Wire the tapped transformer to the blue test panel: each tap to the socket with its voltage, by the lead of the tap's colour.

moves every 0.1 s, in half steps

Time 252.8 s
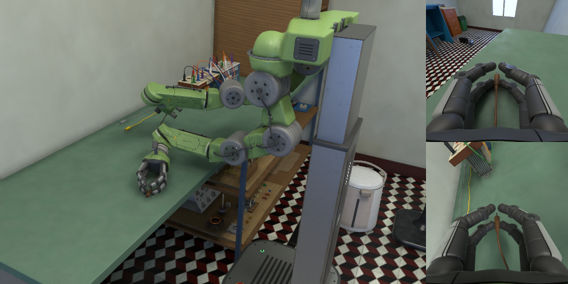C526 R461667664522557579573544448003t518490647i518509647m482511647r482489647e524632620 L452681527489530405401500511002t518509647i518491646m482488647r482512647e526653548

R565480507490504533500m500481491r500519491 L500462535517506512500m500509497r500495499
R565482507492504534500m500480491 L500466550522508514500m500509497r500493498
R563484506492504534500 L496470559525508518500
R561484505490506533500m500480490 L492474562529508519500r500491497
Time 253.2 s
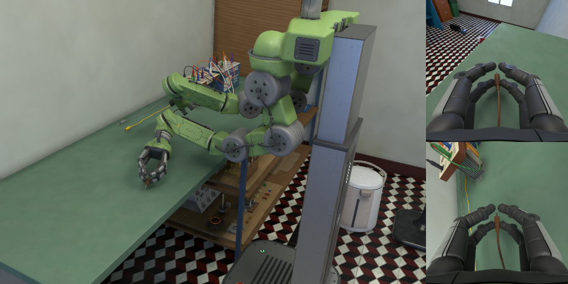C526 R473663665508566575560556443003t518490647i518509647m482511647r482489647e542643623 L451675536481542411402488515003t518509647i518491646m482490647r482514648e527651549

R559486504490506533500r500520491 L491474564530508520500
R547488503493504525500 L495478550524508515500r500490496
R525494502m500479490 L500488524512504508500m500509496r500489496
Rr500520490
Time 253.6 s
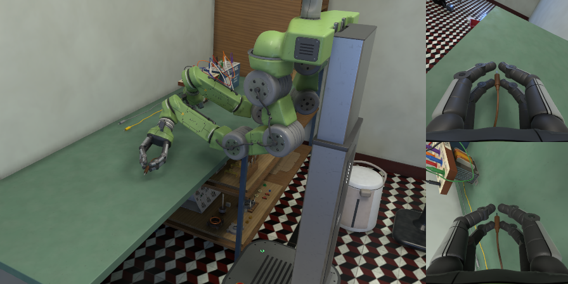C526 R482661666498571571548563439003t518490647i518509647m482511647r482489647e554648624 L450671547472553420405476517003t518509647i518491646m482490647r482513647e527650551

Rr500521490 Lr500488496
hold
Rm500479489 Lr500487495
hold
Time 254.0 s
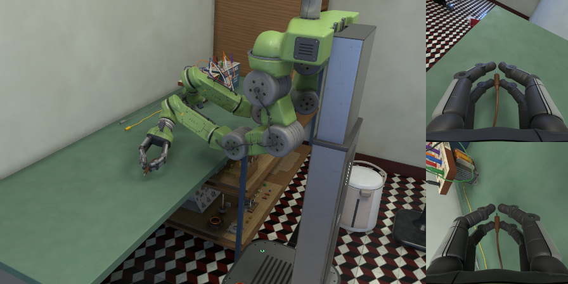C526 R482661666499570571548563439003t518490647i518509647m482511647r482489647e553648624 L449671547472553420404476517003t518509647i518491646m482489647r482512647e527650551

R503500497m500478489 L501498498m500511495r500487495
Rr500522489
Lr500487495
Lr500486494
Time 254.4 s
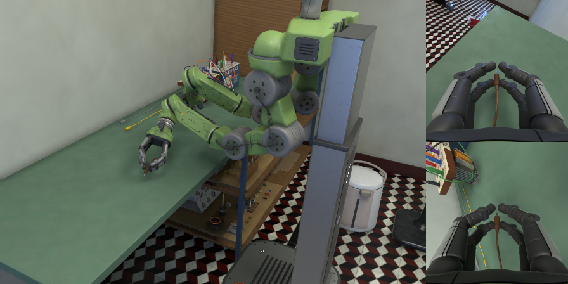C526 R482661666499570571548563439003t518490647i518509647m482511647r482489647e554648624 L449671546472553420404476517003t518509647i518491646m482489647r482512647e527650551

Rm500478489 Lm500512495
R506496501498500504500r500523489 L503498503502502501500r500486494
R525492502496502514500 L499490526512504508500m500513494
R547488503493504525500 L496480549524508515500r500485494
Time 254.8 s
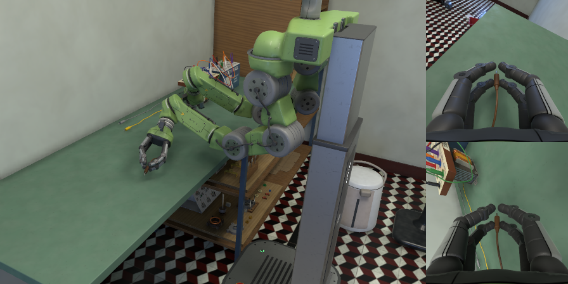C526 R484661666496571570546564438003t518490647i518509647m482511647r482489647e556649624 L449671548470555422405474517003t518509647i518491646m482488647r482511647e528650551

R559486504492504534500m500477488r500523488 L494474563530508520500
R561486505492504534500r500524488 L496476564530510520500m500514494r500485493
R559486504490504533500 L493476565529510517500r500485493
R556486503490504533500 L491476564529510517500m500515494r500484493
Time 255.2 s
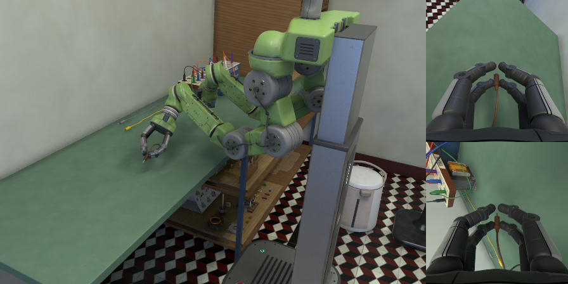C526 R495658666480573566528568433003t518490647i518509647m482511647r482489647e571656625 L447666562457565437411457516003t518509647i518491646m482488647r482511647e528651553

R555486505490504533500 L489478563530510520500
R556486503490504533500r500524487 L489478563530510520500
R557486504492504534500m500476488r500525487 L491478564530510520500m500516493r500484493
R553488504493504530500 L494480558529508517500
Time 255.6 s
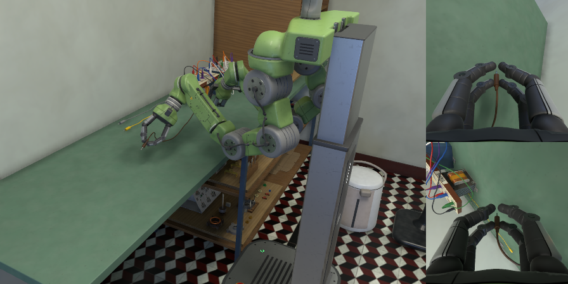C526 R506655667464570561510568427003t518490647i518509647m482511647r482489647e586662625 L444662576444570455419443511003t518509647i518491646m482488647r482511647e527653555

R534492502494502519500 L496488538519506511500m500517493
hold
R501498498500502500500m500476487r500525487 Lr500483492
Lm500518492
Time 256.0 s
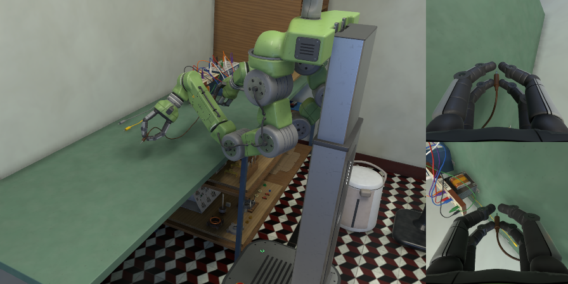C526 R510654667459569560503567426003t518490647i518509647m482511647r482489647e591664625 L443660581440571463422438508003t518509647i518491646m482488647r482511647e527654556

Rm500475487r500526487
Rr500526486
Lm500519492
Lr500482492
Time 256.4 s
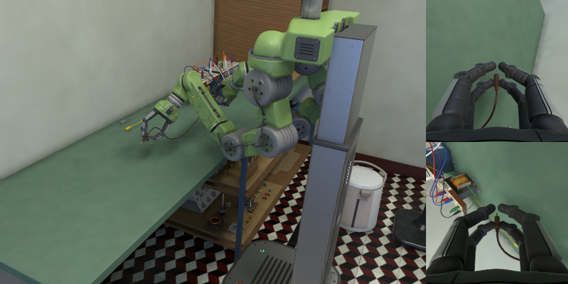C526 R510654667459569560503567426003t518490647i518509647m482511647r482489647e591664625 L443660581440571463422438508003t518509647i518491646m482488647r482511647e527654556

B500495500
Lm500520491 B500485500
Rr500527486 B500473500
B500462500
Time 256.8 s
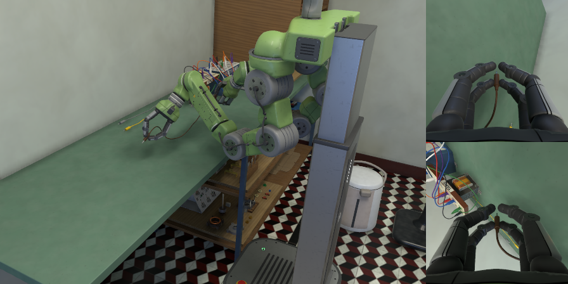C526 R512654671459568561503567426003t518490647i518509647m482511647r482489647e594664630 L445661585440571463422438508003t518509647i518491646m482489647r482511647e530654561

Rm500474487 Lr500481491 B500453500
Rm500474486r500527485 Lm500521491 B500445500
Lm500521490 B500440500
B500435500
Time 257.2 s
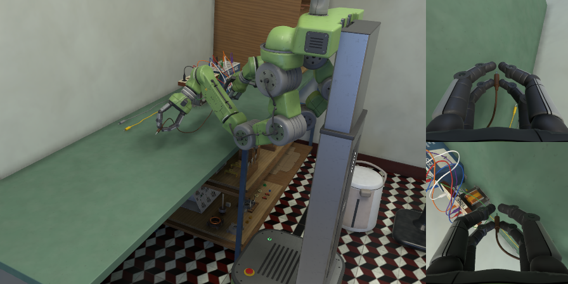C526 R521654689459569560503567426003t518490647i518509647m482511647r482489647e604664649 L455660603440571463422438508003t518509647i518491646m482489647r482511647e540654580

Rr500528485 Lm500521490r500480491 B500435501
Rm500473486 B500435501
Lr500480490 B500438500
Lm500522489 B500442500
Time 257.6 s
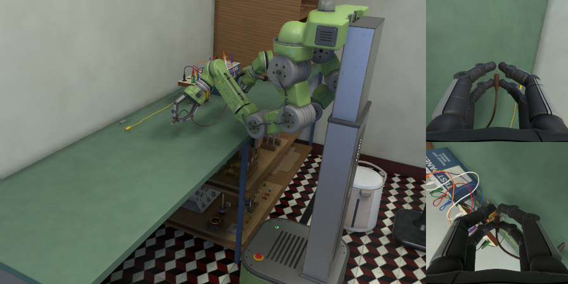C526 R536654716459569560503567426003t518490647i518509647m482511647r482489647e616664673 L469660630440571463422438508003t518509647i518491646m482489647r482511647e552654604

Rm500473485 B500449500
Lr500479490 B500458500
B500468500
Rr500529484 Lm500523489 B500480500
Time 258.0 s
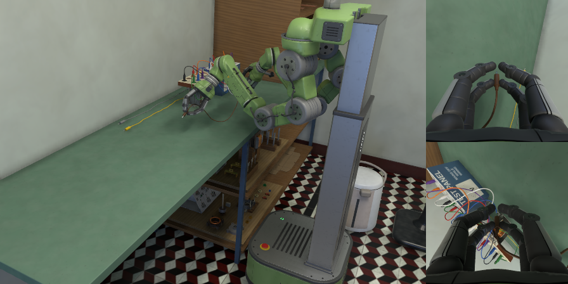C526 R544654732459569560503567425003t518490647i518509647m482511647r482489647e625664690 L478660646440571463422438508003t518509647i518491646m482489647r482511647e561654620

Rm500472485 Lr500479489 B500491500
Lm500523488
Lr500478489
hold
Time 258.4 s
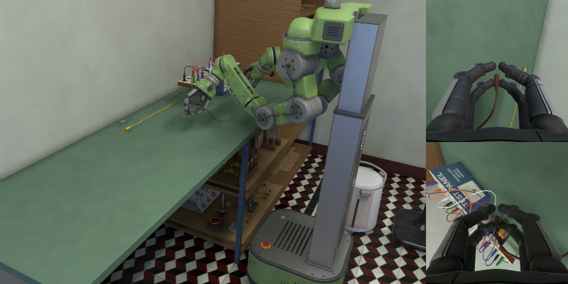C526 R545654733459569560503567426003t518490647i518509647m482511647r482489647e626664692 L478661647440571463422438508003t518509647i518491646m482489647r482511647e562654622

Rm500472484
Lm500524488
Rr500530484
Rm500471484
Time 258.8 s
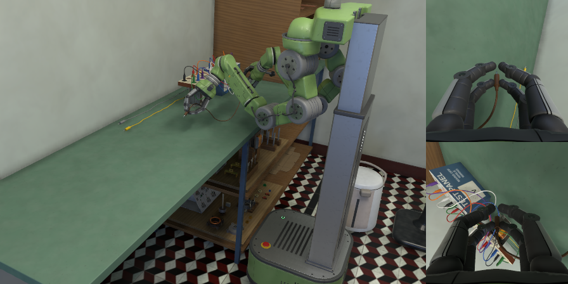C526 R545654734459569560503567426003t518490647i518509647m482511647r482489647e626664692 L478660648440571463422438508003t518509647i518491646m482489647r482511647e562654622

Lm500524487r500477488
Rr500530483
hold
R502498501 L502496501m500525487
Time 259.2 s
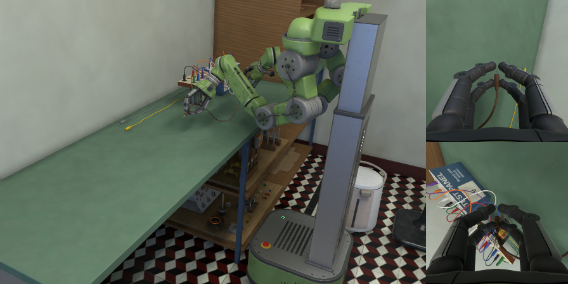C526 R545654734459569560503567426003t518490647i518509647m482511647r482489647e626664692 L478660647440571463422438508003t518509647i518491646m482489647r482511647e562654622

R497478512504506506500 L511468516503498499500r500476488
R491454525507516514500m500470483 L522434534507496499500
R485440533512522518500 L526424544514494502500
R484438537512522518500r500531483 L525438542519494506500
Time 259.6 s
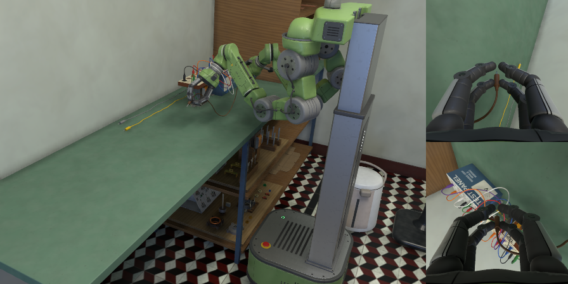C526 R543645739460561568489571430003t518490647i518509647m482511647r482489647e621663692 L482649655441573466422437501003t518509647i518491646m482489647r482511647e560648627

R484438537511520520500r500531482 L521460538526494510500
R486436536511522520500 L518474534532494512500m500526486r500475487
R485438535512522518500 L517486531535496515500
R483442534510520517500 L516490533537496516500
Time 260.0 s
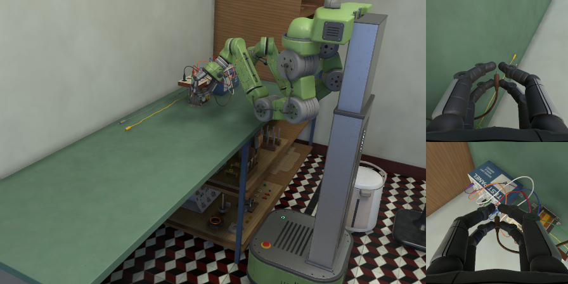C526 R539632748464551578469573439003t518490647i518509647m482511647r482489647e610661693 L486644662435573480429432484003t518509647i518491646m482489647r482511647e561648628

R482452536502518514500 L516490533537494516500
R482462536494516513500 L516490533537494516500
R481476538485514509500 L517490536537494516500
R479486537478512505500m500469482 L514490537536494514500r500474487
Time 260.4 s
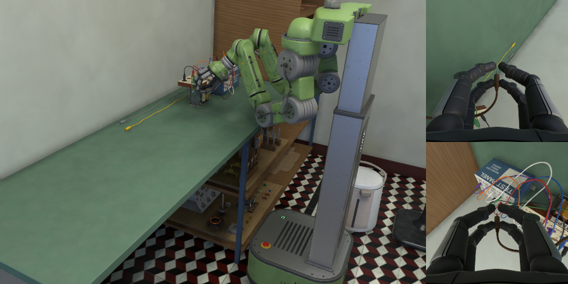C526 R535626756469554579457566438003t518490647i518509647m482511647r482489647e599656697 L489642670427568496438431462003t518509647i518491646m482489647r482511647e563655629

R477492536474510504500r500532481 L515488544534494508500
R477494536472508503500 L517484551529492504500m500527485r500474486
R479496537472508503500 L518478567523488493500
R479496537472508503500 L520472583518486479500
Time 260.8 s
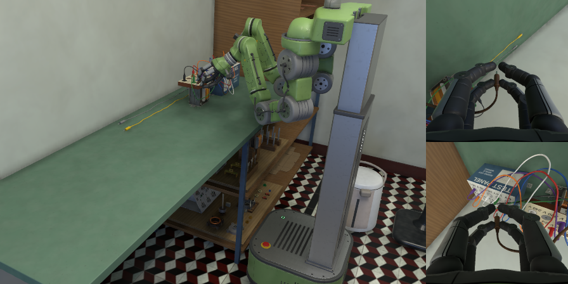C526 R530625763473568569451552430003t518490647i518509647m482511647r482489647e589647704 L492639683428569504441441445003t518509647i518491646m482489647r482511647e562655634

R479496539471510502500 L521466595515486472500r500473486
R479496539471508502500m500468482 L522464597515486467500
R479494539472508503500 L522462599515484467500
R477494536472508503500 L522462599513484466500
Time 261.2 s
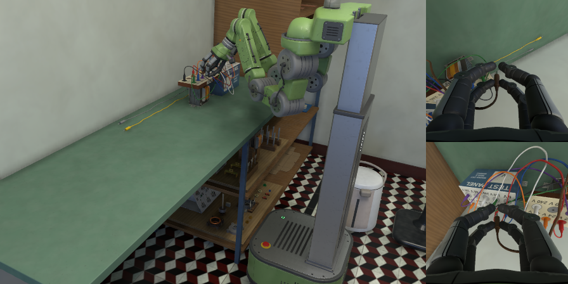C526 R525625772477581554445535424003t518490647i518509647m482511647r482489647e583636713 L496632704445583503437461433003t518509647i518491646m482489647r482511647e556635650

R477494536472510503500m500468481 L521464597514486464500m500528485
R479494537472510503500r500532480 L520464594515486465500r500473485
R479496537472508503500 L512466591516486468500r500472485
R477496536472508505500r500533480 L500472583515486472500m500528484
